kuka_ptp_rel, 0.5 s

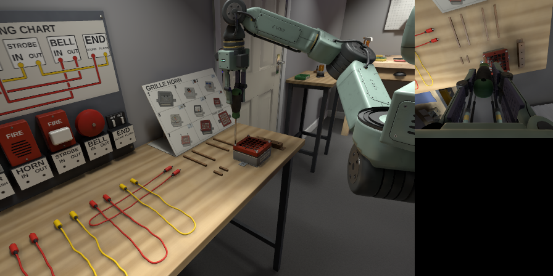R joints 56 113 -64 95 -63 112 51, 672 -22 237, 0 0 -100, -2 -100 0, 31. Torso joints 614. Base. Camera 130 483 449, 73 -52 -44, -60 -80 -6

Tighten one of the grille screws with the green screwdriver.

PTP_REL {A1 0.34, A2 -0.55, A3 0.52, A4 0.73, A5 -0.13, A6 0.49, A7 -61.12}
GRIP(21.8)
SET_torso({t1 1.0})
